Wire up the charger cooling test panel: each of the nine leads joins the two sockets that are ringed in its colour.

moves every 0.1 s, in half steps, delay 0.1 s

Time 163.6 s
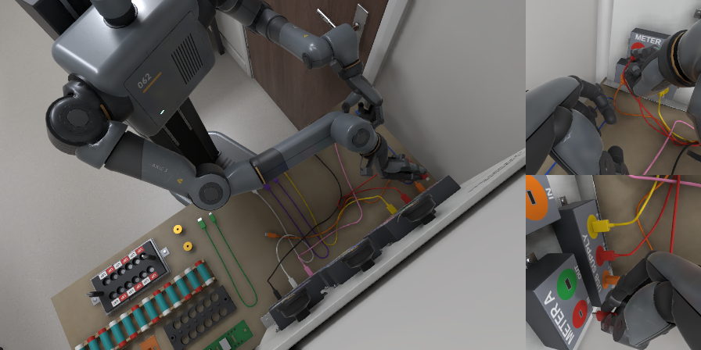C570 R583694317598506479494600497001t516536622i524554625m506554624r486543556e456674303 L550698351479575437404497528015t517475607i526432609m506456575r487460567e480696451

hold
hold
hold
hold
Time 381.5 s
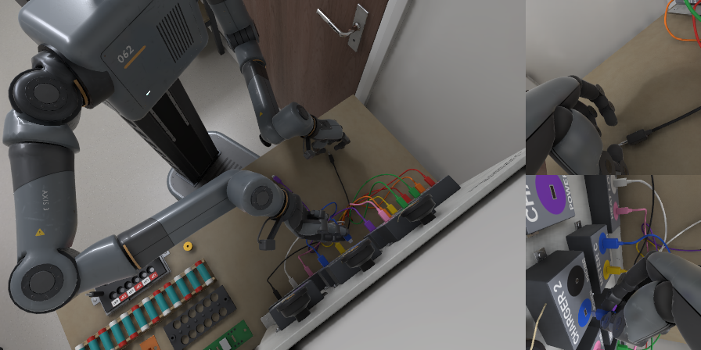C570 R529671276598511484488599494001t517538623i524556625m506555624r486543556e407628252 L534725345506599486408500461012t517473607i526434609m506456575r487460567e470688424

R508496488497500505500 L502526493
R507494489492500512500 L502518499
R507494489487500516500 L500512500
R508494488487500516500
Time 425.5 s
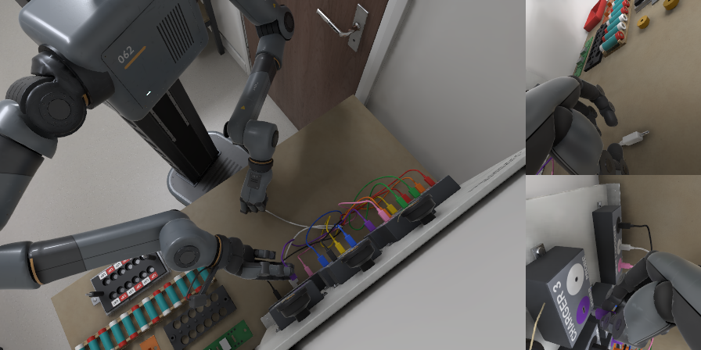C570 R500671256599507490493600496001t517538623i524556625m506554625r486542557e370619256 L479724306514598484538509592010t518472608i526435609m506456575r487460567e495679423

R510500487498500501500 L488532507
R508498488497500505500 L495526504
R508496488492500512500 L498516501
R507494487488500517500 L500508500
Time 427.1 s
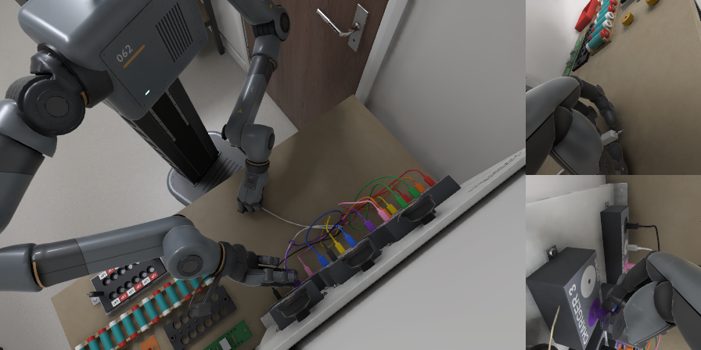C570 R502671253599506490494600496001t517537623i524556625m506554624r486542557e372619255 L476731308514598484540509591010t517472607i526435609m506456575r487460567e493680424

R510496484490500513500
R510496484488502514500
R512496483495502507500m500482490
R512498483500502497500
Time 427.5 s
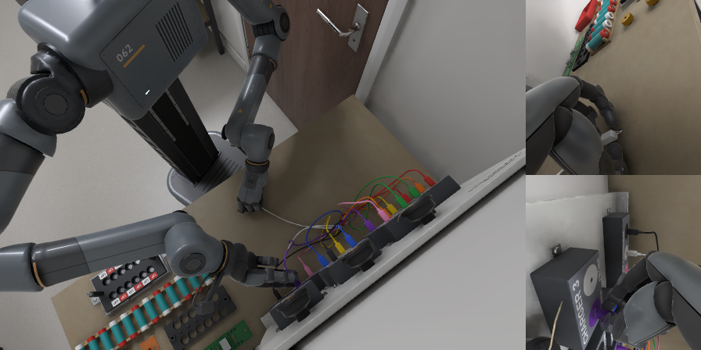C570 R502670253599513490486599491001t517537623i524556625m506554624r486542557e374618255 L476731308514598484540509591010t517472607i526435609m506456575r487460567e493680424

Rt505534482i498481491m500483490
hold
Lt500500501
hold
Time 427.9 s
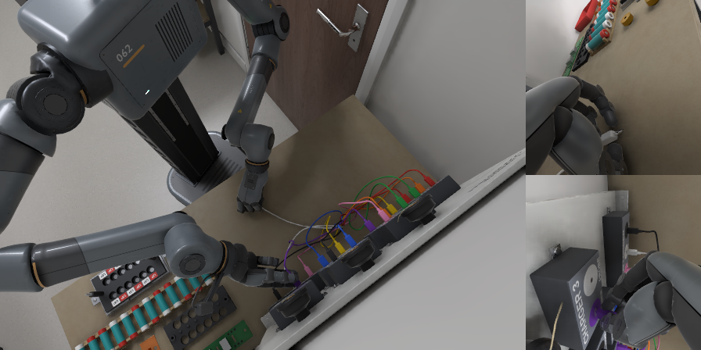C570 R502670253599511490488599492001t517537623i524556625m506554624r486542557e374618255 L476730308514598484540509591010t517472608i526435609m506456575r487460567e493680424

R512498483t506539477i498478489m500480488
R515496478t508543472i498475487m500477486
R519496472t508544471i498474486m500477485
R520496471499502498500
R519496475
R509496485
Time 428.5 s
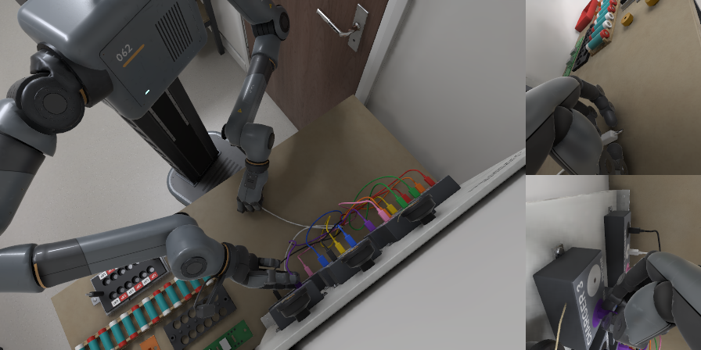C570 R503671252599512491488599493001t516538622i524556625m506554624r486542557e374618255 L476730308514598484540509591010t517472608i526435609m506456575r487460567e493680424

R502500499
R498502504
R496502508
Lt500501500
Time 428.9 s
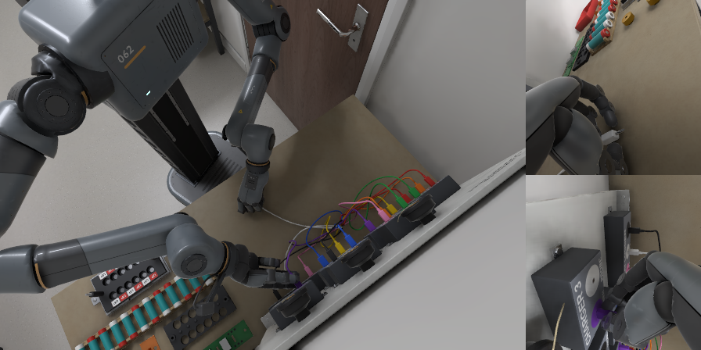C570 R503671252599511490488599492001t516538622i524556625m506555624r486542557e374618255 L477730307514598484540509591010t517472608i526435609m506456575r487460567e493680424

hold
hold
Rt503525489i499486494m500487493 Lt500496501i500505500
Rt501500500i500499500m500499500
R498500504t500499500i500501500m500501500 Li500505500
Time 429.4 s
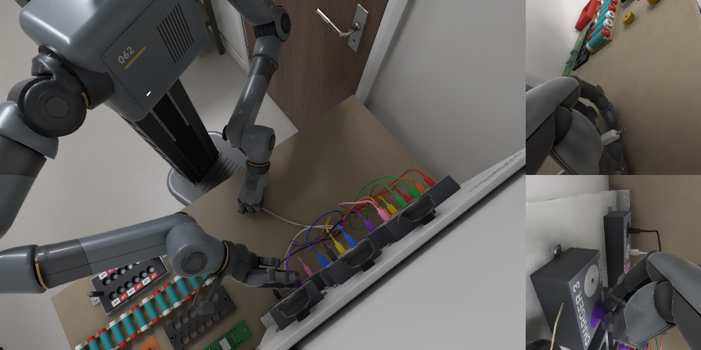C570 R503671252599511489488599492001t517538622i524556625m506555624r486542557e374619255 L477731307514598484540509591009t517472607i525436609m506456575r487460567e493680424

R498498504500500500500t499499500i500501500m500501500 Lt500498500i499505500
R496498501t499499499i500502499m500502499 Li499505500
R487498500t499498499i500502499m500502499 Lt500498500i499505500
R470496501t500492500i501508499m500509499r500499504 Lt500497500i499505500
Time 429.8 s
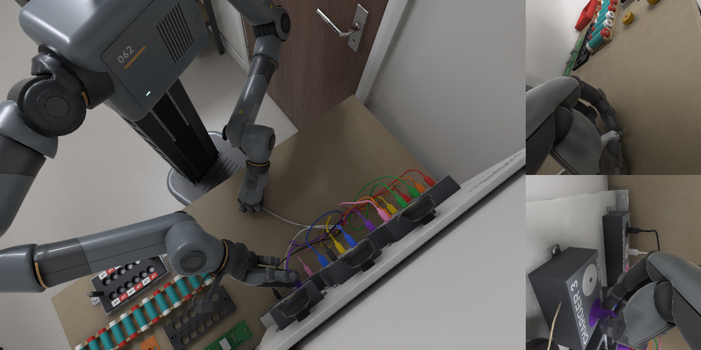C570 R502671253599511489488599492006t516535623i525559625m506557625r486542557e373619255 L477731307514598484540509591002t517468607i525443609m506456575r487460567e493680424

R453494504t500492501i501508500m500510500r500498506 Lt500496500i500503500
R442492508497500500500r500498507 L498496501t501497499i500503498m500500499r500500499
R440496514496500498500r500499505 L501486502t502494497i500506496m500500497r500500497
R450508530491496495500r500500504 L500470500t502491495i499509493
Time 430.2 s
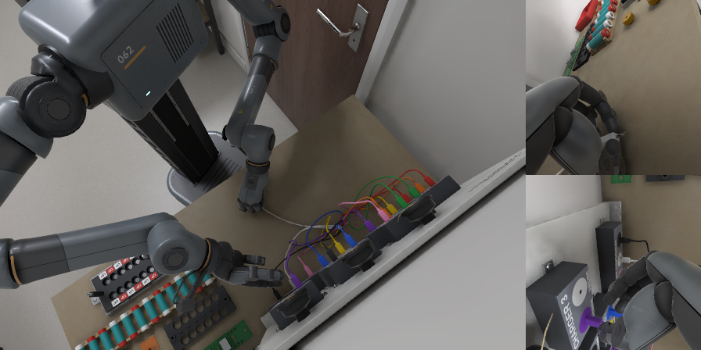C570 R493670253599511489488599491022t516528623i525567624m506567624r487540562e366610258 L477730307514598484540509591000t517466608i525446610m506456575r487460567e493680424

R463524547482490494500 L502458499501498502500t501494497i499506496m500500497r500500497
R475540565473486488500 L508450497505490509500t501497498i500504497m500500497r500500497
R487548577468484485500r500500501e478600507 L513448494509480518500m500500497r500500497e507498492
R490550577468484485500 L523452490516466533500m500500497r500500497e495504478
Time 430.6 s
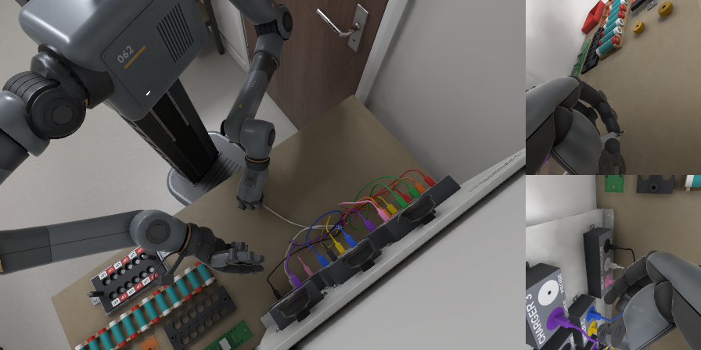C570 R484674263600504494494597478024t516527623i525567624m506568624r487540566e361610261 L477722307512598486537509593000t517466607i525446609m506456571r487460563e495679424

R491544569469486486500 L530458486522454544500i500503498m500500497r500500497
R494530551477490490500 L531464488523450545500
R498516532483496495500 L533464490523450545500t501495499i500505498m500500497r500499497
R498506527481506502500 L535466490523448548500
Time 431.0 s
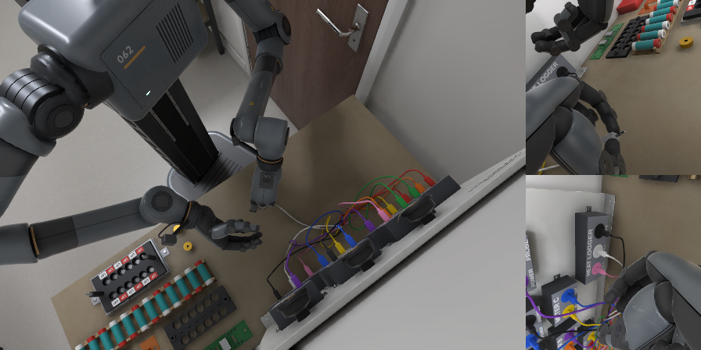C570 R482683278600494503506590458024t516527623i525567624m506568624r487540567e357631265 L482713305485599500505501600000t517466607i525446608m506456567r487460559e493680418

R498500530472514507500 L537466489524448550500
R498496540462522513500 L535466490524448550500m500499498r500499499
R497498548454526516500 L532466492524446547500
R497498554451530516500 L528468490521444539500
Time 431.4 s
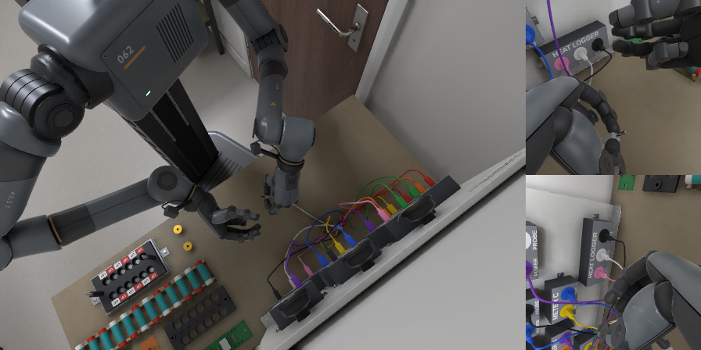C570 R482684284600499494497580440024t516527623i525567624m506568624r487540567e360644267 L488705303448586503470478593000t517466607i525446609m506456565r487458557e491681411

R497498554450530514500 L523470487519442534500r500499500e496500485
R497498548454528513500 L513474484517438522500t501494497i500506496e502498493
R498500540463524511500 L508474481517436512500t501493497i499507496e506498495
R498500527476514509500 L504474479516434508500t501492496i499508495e504498489
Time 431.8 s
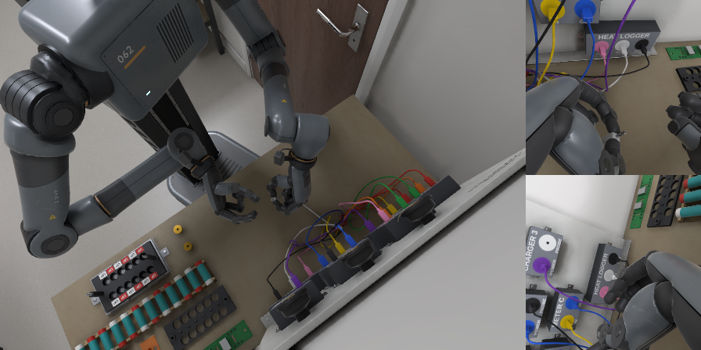C570 R480683294596504472474552419024t516527623i525567624m506568624r487540567e373668278 L493698300430570487442455568000t517466607i525446609m506455564r486457557e489682407

R498500514488506504500 L503476478518434506500t501491496i499509494e508494481
L499476476518434506500t502490496i499510494e523484477
L500476477516436508500e528480470
L502476480516438508500t502489495i499511493e530476464
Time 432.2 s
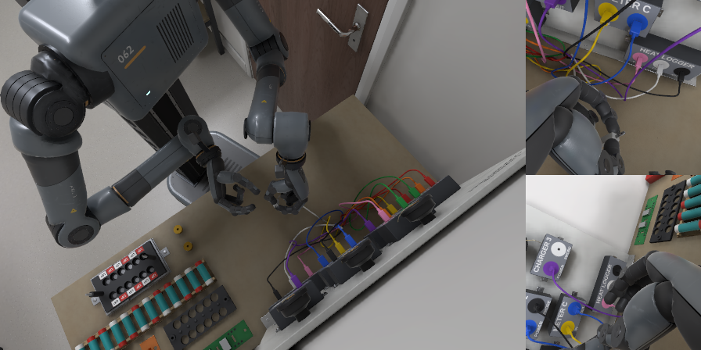C570 R480683298593504465466541415024t516527623i525567624m506568624r487540567e378674283 L493692295438569463421444527000t516466607i525446609m506455564r486457557e492680404

L502478480515440506500e535470460
L500484484511456504500e534470468
L500490490508472504500e527476479
L500496497504486502500t503491496i499509494e515488490
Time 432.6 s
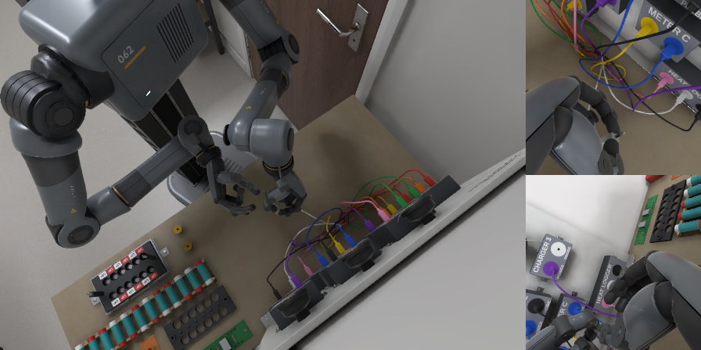C570 R480683298594504465466541415024t516527623i525567624m506568624r487540567e378674283 L494688290454572448421440488000t516466607i525446609m506455564r486457557e499674396

L502498499t503494498i500507496
Lt503495498i500506497
hold
hold
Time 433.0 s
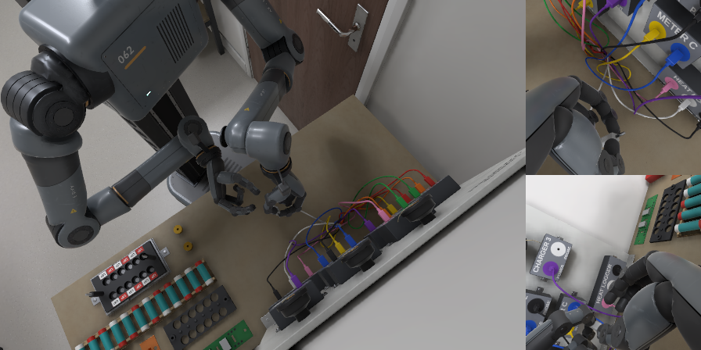C570 R480683298594504465466541415024t516527623i525567624m506568624r487540567e378674283 L494688289456572446422440482000t517466607i525446609m506455564r486457557e501673395

hold
hold
hold
R509504495499502498500
R518510488
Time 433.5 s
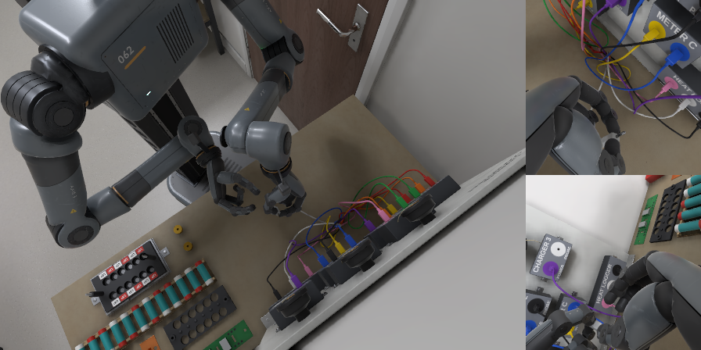C570 R480684298593504465466541415024t516527623i525567624m506568624r487540567e378674283 L494687289456572446422440482000t517466607i525446609m506455564r486457557e501673395

R534516481499502496500
R543520476501502494500
R541516481
R534510485
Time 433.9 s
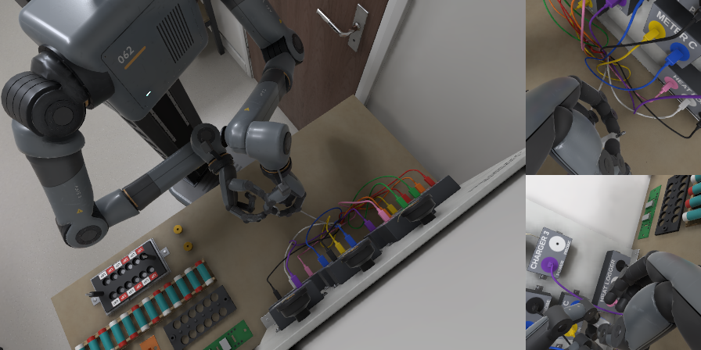C570 R488687293593501463466542416024t516527623i525567624m506568624r487540567e383675283 L494688289456572446422440482000t517466607i525446609m506455564r486457557e501673395

R524506491500500500500
R513502497
R504502499
Lt501494498i499507496
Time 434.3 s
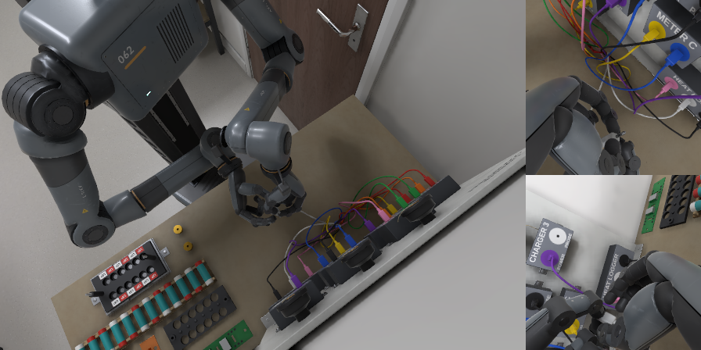C570 R492688292593501463466542416023t516527623i525567624m506568624r487540567e387676283 L494687289456572446422440482000t517466607i525446609m506455563r486457557e501673395

Lt502493497
Lt502492497i500508495
Rt501501500i500498500m500498500
R501498502t500504500i500496500m500496500
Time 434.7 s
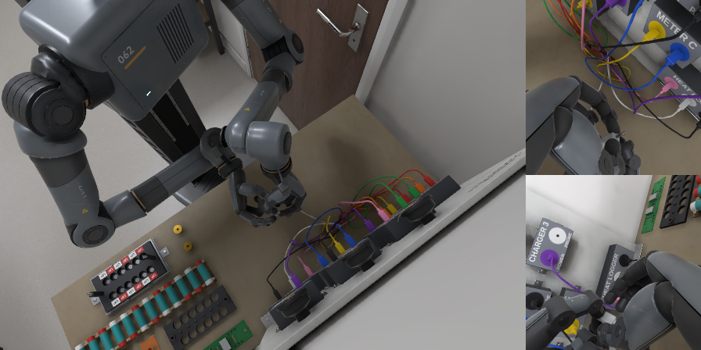C570 R493688292593501463466542416023t516527623i525567624m506568624r487540567e387676283 L494688289456572446422440482000t517466608i525446609m506455563r486457557e501673395

Rm500496500
Ri500496500m500496500 Lt502494498i500507496
Rt500498500i500496500m500496500 Lt502495498i500506496
Ri500496500m500496500
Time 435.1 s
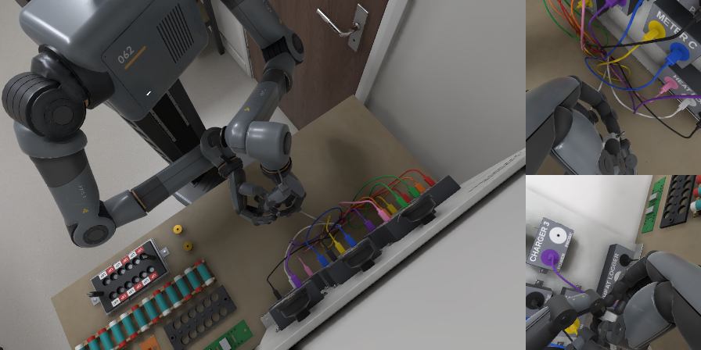C570 R493688292593501463466542416016t516530623i525563624m506563624r487540567e387676283 L494688289456572446422440482000t517466608i525446609m506455563r486457557e501673395

Ri500496500m500495500 Lt501495498
Ri500496500m500495500 Lt501494498i499507496
Ri500496500m500495500 Lt502492497
Ri500495500m500495500 Li499508495
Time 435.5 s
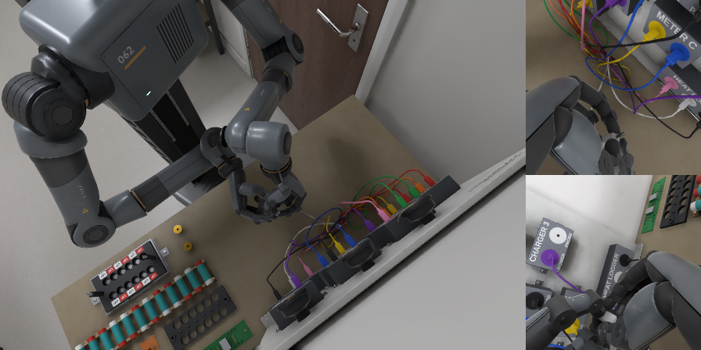C570 R493688292593501463466542416012t516528623i524558625m506557624r487540567e387676283 L494687289456572446422440482000t517466608i525446609m506455563r486457557e501673395

Ri500501500m500495500
Rt501510498i500495498m500496498r500500499
Rt502522493i499489495m500492494r500500497 Lt502495498i500506496
Rt504530488i499484493m500488492
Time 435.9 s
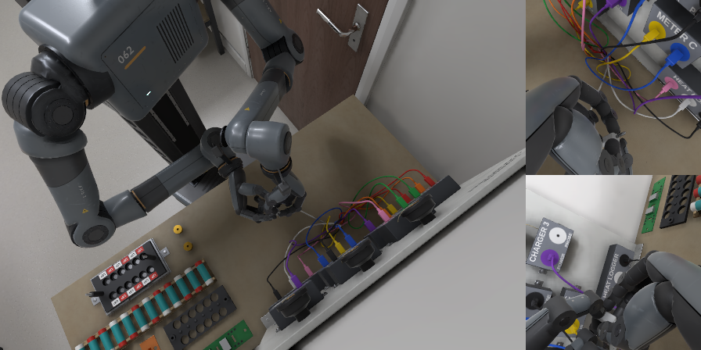C570 R493688292593501463466542416008t517530623i524557624m506553624r487540566e387676283 L494687289456572446422440482000t517466608i525446609m506455563r486457557e501673395

Rt503527489r500500497
Rt503527490i499484494m500487493r500500497 Lt501495498
Rr500500497
Ri499484493r500500497
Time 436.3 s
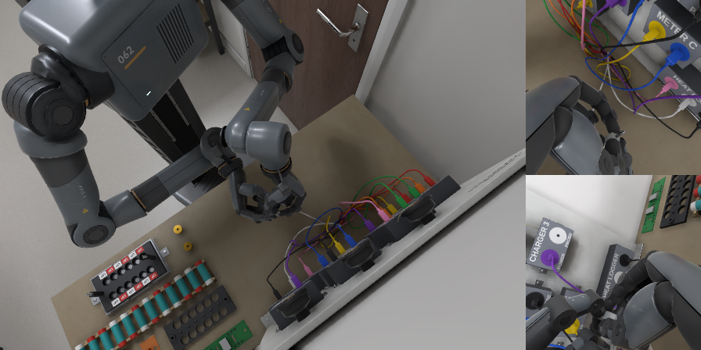C570 R493688292593501463466542416006t516532623i524556625m506554624r487540562e387676283 L494687289456572446422440482000t517466607i525446609m506455563r486457557e501673395

hold
Rm500486492r500501497
hold
hold
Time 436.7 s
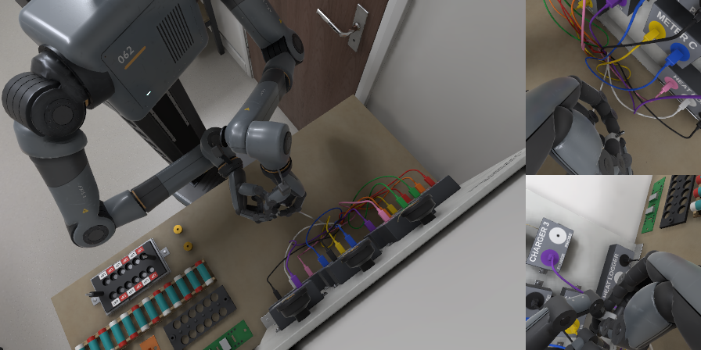C570 R493688292593501463466542416006t516532623i524556624m506554624r487541559e387676283 L494687289456572446422440482000t517466607i525446609m506455563r486457557e501673395

Rt504527489r500501498 Lt501497499i500503498
Lt501500500i500501500
Lt500501500i500499500
Lt500502500i500498500
Lt500503500i500498500
Lt500503500i500497500
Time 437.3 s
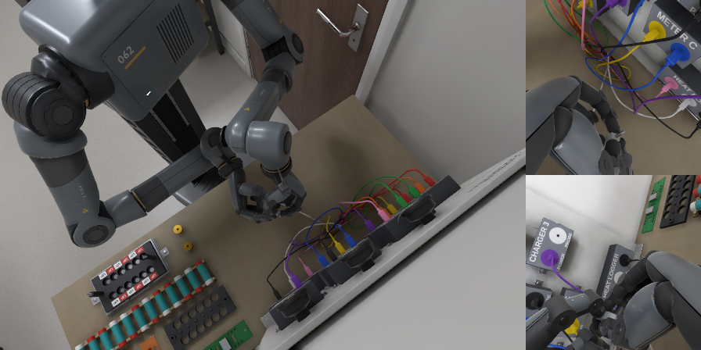C570 R493688292593501463466542416006t516532623i524556624m506554624r487542556e387676283 L494687289456572446422440482001t517467607i525445609m506455563r486457557e501673395

Lt500508500i501491499m500501504r500501504
Lt501509501m500500506r500501505
Lt501505501m500500506r500501505
Lt500499500m500500506r500501505
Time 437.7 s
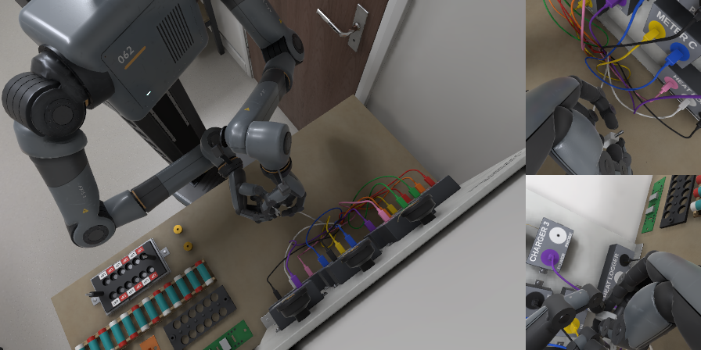C570 R493688292593501463466542416006t516532623i524556624m506554624r487542556e387676283 L494688289456572446422440482011t517474607i525437609m506456567r487458560e501673395

L501498502t500496500m500501505r500501504
L500498503m500501505r500501504
L505490509m500500504
L514478517m500499504
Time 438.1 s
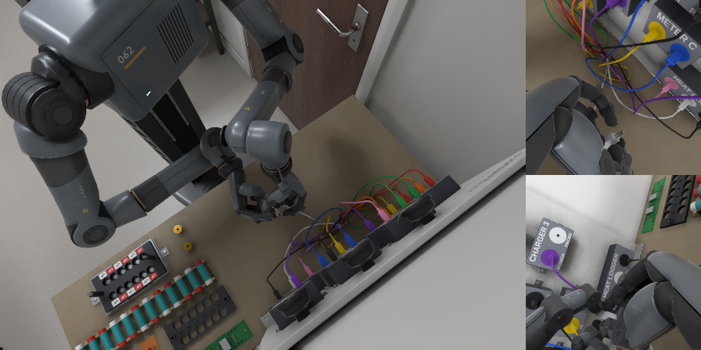C570 R493688292593501463466542416006t516532623i524556624m506554624r487542556e387676283 L494687290456572446422440482011t517473608i526435608m506457573r487459565e501673395

L519472521m500499501
L515476519
L510484513m500500499
L504492505
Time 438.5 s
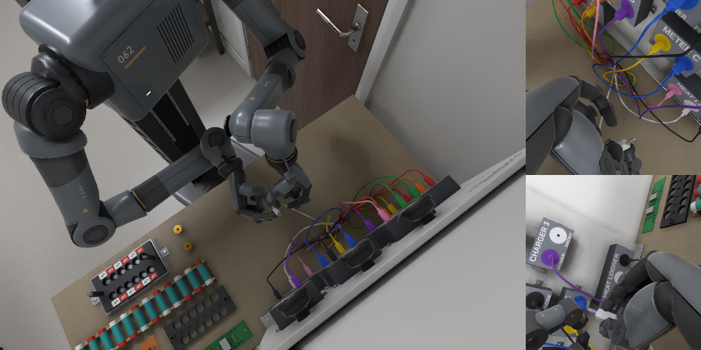C570 R493688292593501463466542416006t516532623i524556624m506554624r487542556e387676283 L497682293456572446422440482010t518472608i526435608m506456576r487459567e502672397

hold
hold
L505496509497500502500t500506500i501494500
R499498498502500499500 L513488523494498502500t500512500i501488501
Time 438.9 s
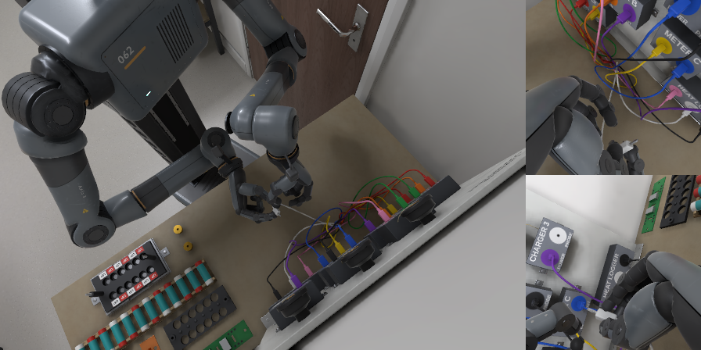C570 R493688292593501463466542416006t516532623i524556624m506554624r487542556e387676283 L498681294456572446422440482010t518472608i526435608m506456575r487459567e502672397

R493496491509498495500 L525478541490496503500
R485494478519494492500 L533470555487496506500
R473494460533490490500 L537464565482496506500i500498500e497510574
R465492449544488485500 L539462569481496508500
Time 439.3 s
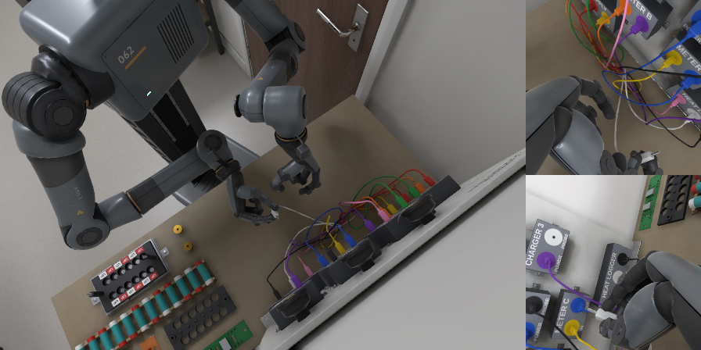C570 R491687290594501465469549419006t516532623i524556624m506554624r487542556e383674281 L503677302455567440425436485027t517483608i527424609m506456575r487459567e502674406

R461488444548488483500 L540462570482496506500
R465488446546486484500 L542464569482496506500
R473484447544486485500 L548468564482496506500
R484480451540486486500 L555472556481494508500
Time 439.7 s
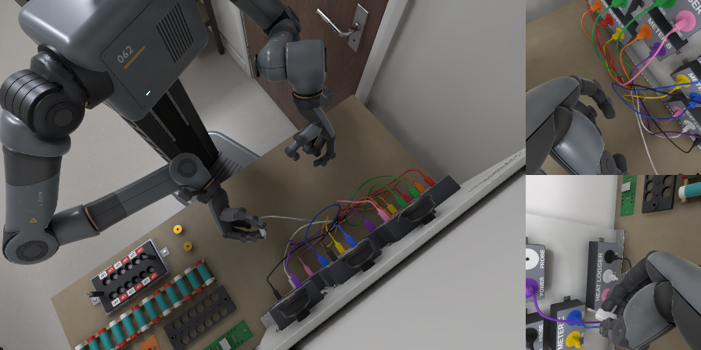C570 R484685278597499475484577438006t516532623i524556624m506554624r487542556e365656272 L512668317455555430428431492028t517484608i527423609m506456575r487459567e499677422

R494474454536486487500 L562476553481494508500
R502470455534486491500 L567478552481494508500
R505468455532486492500 L567480549479494509500
R508468455531486491500 L564482546479496506500
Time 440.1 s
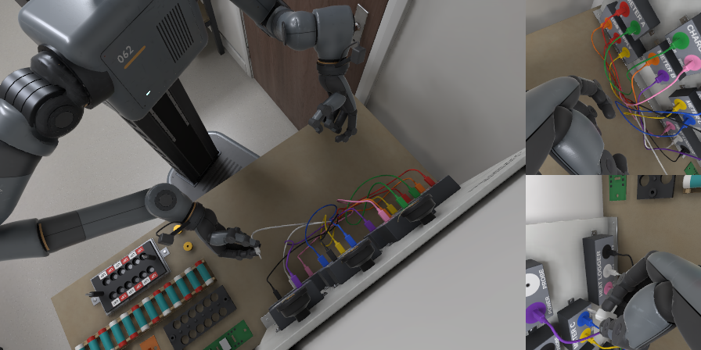C570 R482680268599496484497592461006t516532623i524556624m506554624r487542556e356634266 L525662329455541421432426500028t517484608i527423609m506456575r487459567e494678431

R508470455528486490500 L554484539484496505500
R508472458527486492500 L538488529488496504500
R510480461519490495500 L520494515
R515488465510494497500 L507498505
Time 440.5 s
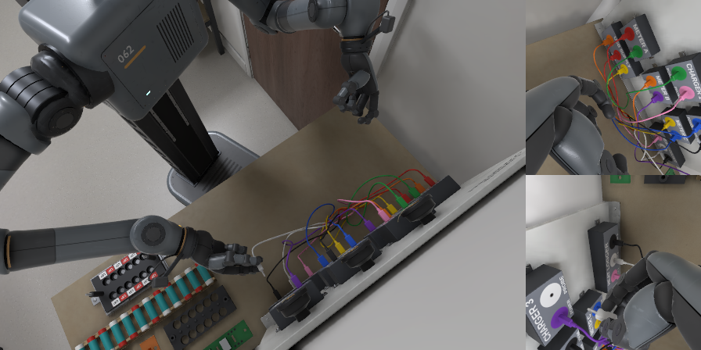C570 R484673259599492494507598483006t516532623i524556624m506554624r487542556e354619265 L537658337456529415436424507028t517484608i527423609m506456575r487459567e490679434

R519496469 L502498499500500500500
R517500474
R512500483500500500500 L500500500
R505500491
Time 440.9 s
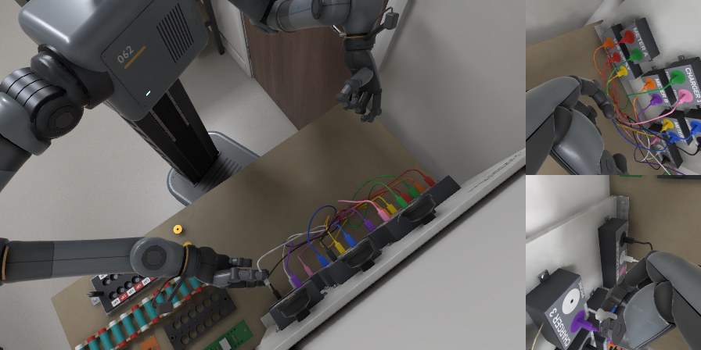C570 R487672252600491496508599488006t516532623i524556624m506554624r487542556e357618263 L538658337456528415436424508028t517484608i527423609m506456575r487459567e491679434

R502500496
hold
hold
Rt506527489r500501500
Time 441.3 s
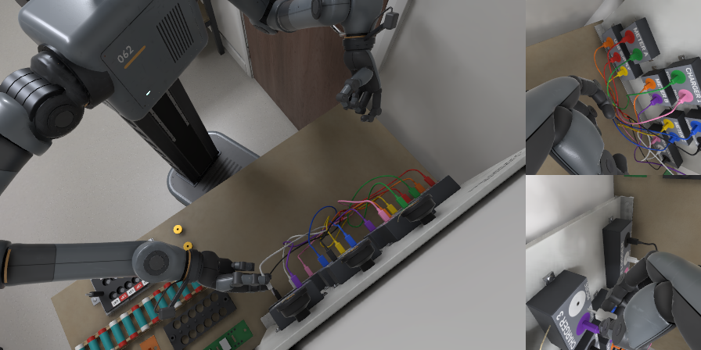C570 R488672251600491496508599488006t516532623i524556624m506554624r487542556e358618262 L537658337456528415436424508028t517484608i527423609m506456575r487459567e490679434

R500500500
R502500496501498502500
R505500491
R509500485502498499500
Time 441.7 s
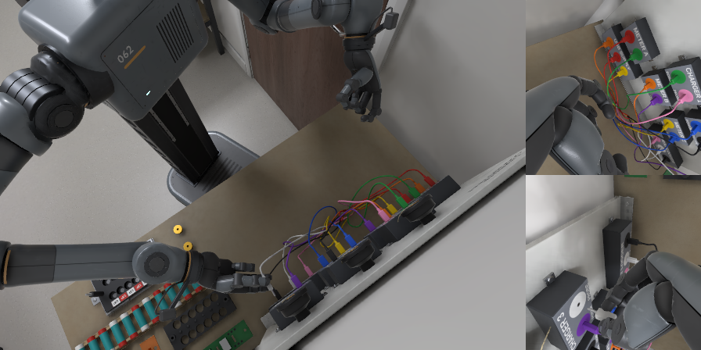C570 R489672250600492497508599488006t517532623i524556624m506554624r486543556e358618262 L537658337456528415436424508028t517484608i527423609m506456575r487459567e490679434

R510502484502498499500
R509500485
R509498485
R507498489
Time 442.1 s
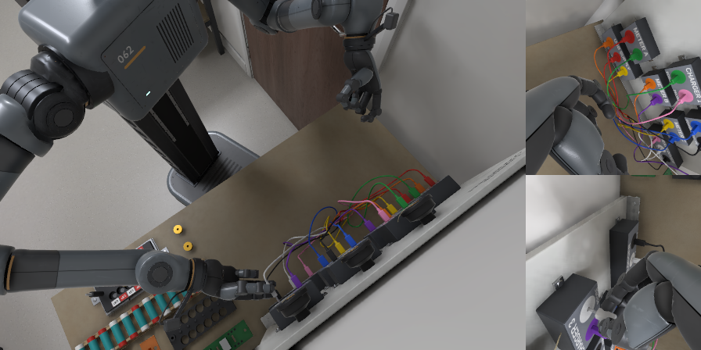C570 R491672247600491498509599489006t517532623i524556624m506554624r486543556e360618261 L538658337456528415436424508028t517484608i527423609m506456575r487459567e490679434

R504498492
R502498493
hold
hold
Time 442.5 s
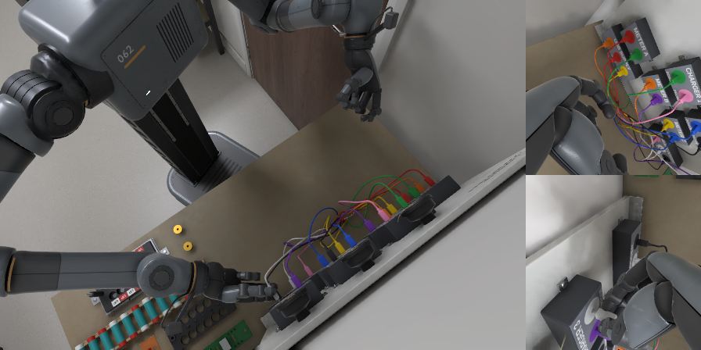C570 R492672246600491498509599489006t517532623i524556624m506553624r486543556e361618260 L537658338456528415436424508028t517484608i527423609m506456575r487459567e490679434

hold
R507496489t505533485i499482492m500484491
R512494480t507543475i498476487m500479486
R515490473t508545474i498475487m500478486
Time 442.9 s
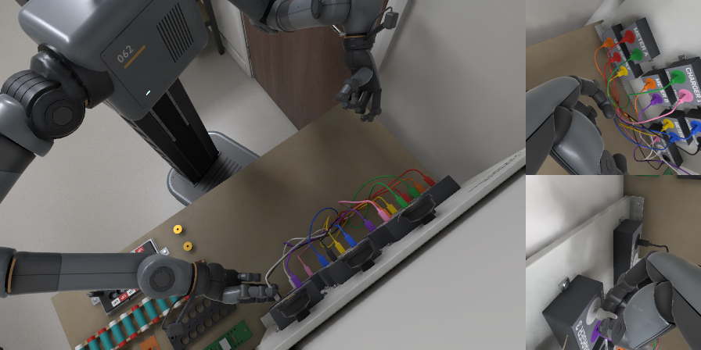C570 R492672245600491498508599489005t516533623i524556624m506553624r486543556e362618260 L537658338456528415436424508028t517484608i527423609m506456575r487459567e490679434

R516488469t508544473i498474486
R516486469t508544473i498475487m500478485
hold
R511492481
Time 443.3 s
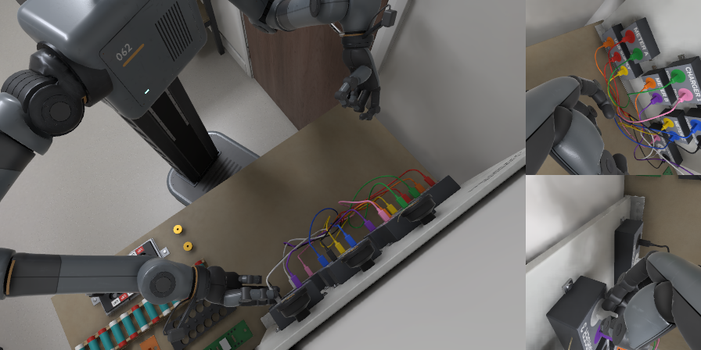C570 R493672245600492499508599491005t516534622i524556624m506554624r486543556e363616259 L537658339456528415436424508028t517484608i527423609m506456575r487459567e490679434

R502498493
R497502500496502498500
R497502505
R497502505
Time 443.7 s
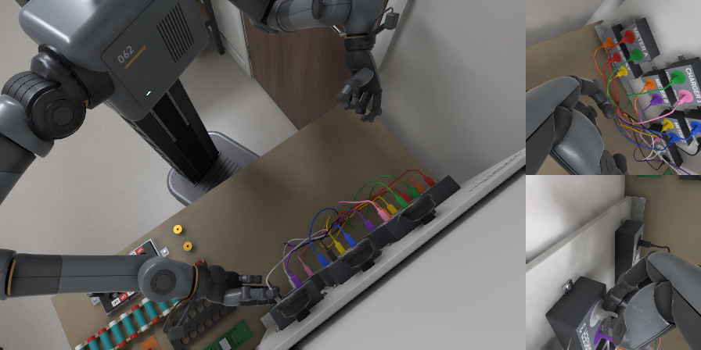C570 R493672245600492498508599489005t516534622i524556624m506554624r486543556e362617260 L538658337456528415436424508028t517484608i527423609m506456575r487459567e491679434

R498502504
hold
hold
Rt504525490i499486494m500488493
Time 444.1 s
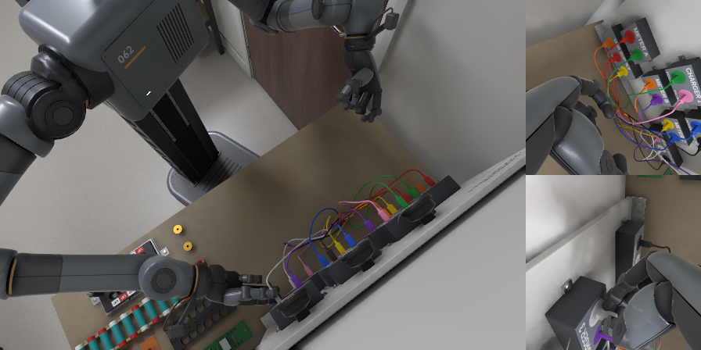C570 R493672245600492498508599489005t516534622i524556624m506554624r486543556e362618260 L538658337456528415436424508028t517484608i527423609m506456575r487459567e491679434

Rt500501500i500499500m500499500
Rt500499500i500501500m500501500
R498498501t500499500i500502500m500501500
R494498502t500499499i500502499m500502499
R486498501t500499499i500502499m500502499
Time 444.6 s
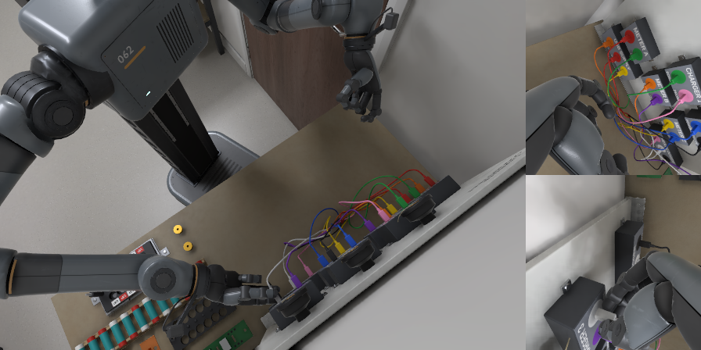C570 R493672245600492498508599489010t516531623i524558625m506556625r486543556e362618260 L538658337456528415436424508028t517484608i527423609m506456575r487459567e490679434

R467500500t500493500i501509500m500511499r500498504
R447502501t500488501i501514501m500516500r500497506
R437506507497500500500t501484502i502517501m500519501r500498507
R438506516493498498500t501485501i501516500m500516501r500499506
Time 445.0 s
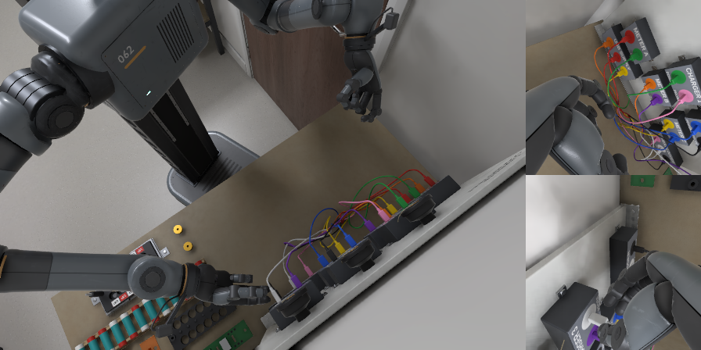C570 R486672245600492498508599489025t516524623i525567625m506566624r487541560e356617263 L538658337456528415436424508028t517484608i527423609m506456575r487459567e490679434

R453506537486496496500t500492500r500500504
R472506561478492495500
R488506578471488492500t500499500r500500501
R495506591467486493500r500500501
